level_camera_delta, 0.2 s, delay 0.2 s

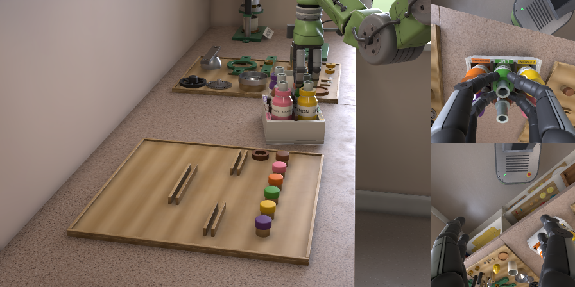R 480 371 1456, 0 100 0, -76 0 -65, 126, tips 18 -74 147, 18 74 147, -18 74 147, -18 -74 147. L 214 463 1433, 1 100 1, -1 1 -100, 11, tips 19 14 146, 18 -14 146, -18 -14 146, -18 14 146. Base. Camera 591, 0 40 92, 100 0 0

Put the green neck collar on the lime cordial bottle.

R500500500500500500500 L501497500500500500504t500503500i500498500m500497500r500503500 B500500500
